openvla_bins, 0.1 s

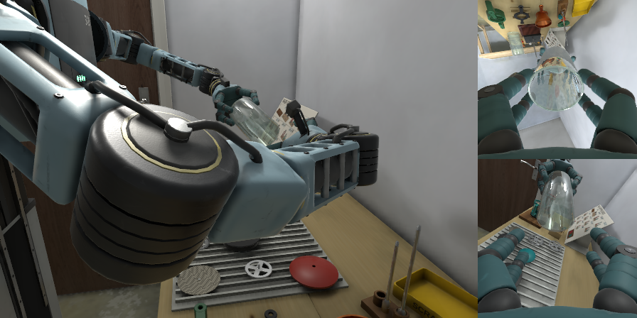R 93 -33 628, -29 -14 95, 84 -51 18, 84, tips 18 -50 131, 19 50 131, -19 50 131, -19 -50 131. L 12 -121 774, 44 53 -72, 90 -31 32, 54, tips 19 33 130, 19 -37 131, -19 -39 131, -19 34 131. Base. Camera 1201, -1 -95 -32

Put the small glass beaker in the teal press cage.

127 126 128 118 129 108 191 128 128 128 128 128 128 128 128 128 128 128 128 120 125 142 147 130 130 90 128 128 128 128 128 128 128 128 128 128 128 128 128 128 128
